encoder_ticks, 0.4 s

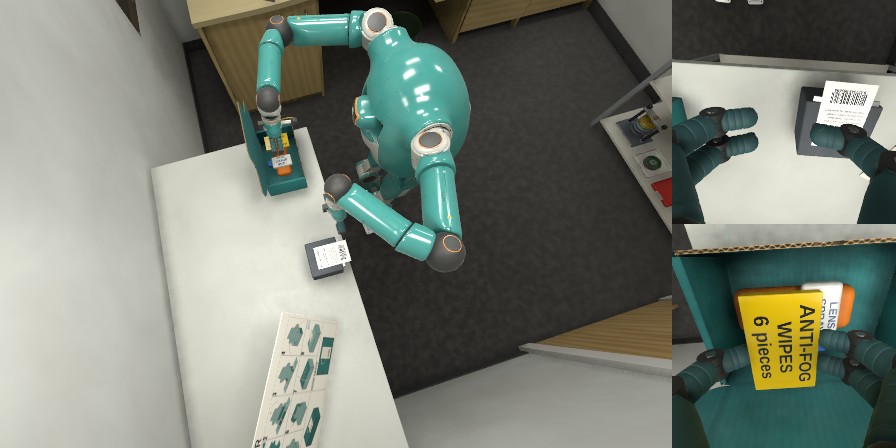R joints 92 43 -64 101 83 -96 -12, 471 -65 112, 10 -2 -99, 4 100 -1, 51, tips 0 -34 134, 12 34 135, -12 33 135. L joints 93 96 -68 130 105 -86 -33, 349 297 169, 4 0 -100, -1 100 0, 40, tips 0 29 129, 12 -28 131, -12 -28 131. Torso joints 468. Base. Camera 430 604 1145, -7 -28 -96, -96 29 -1
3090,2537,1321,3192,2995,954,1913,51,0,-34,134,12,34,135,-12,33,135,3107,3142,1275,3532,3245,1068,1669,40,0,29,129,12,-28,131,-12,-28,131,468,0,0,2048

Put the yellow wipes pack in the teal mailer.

3079,2538,1306,3195,2983,975,1913,36,0,-30,134,12,30,134,-12,30,134,3105,3140,1273,3531,3244,1069,1669,40,0,30,129,12,-29,130,-12,-28,131,469,0,0,2048
